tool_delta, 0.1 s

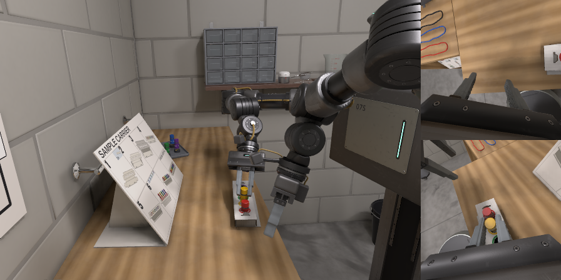R 88 402 732, -15 72 -67, -98 0 22, 21. L 126 381 533, -35 91 -22, 30 33 90, 63. Camera 483, -1 31 95, 100 3 0

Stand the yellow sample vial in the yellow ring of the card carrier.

R487500513500500500492 L500500500
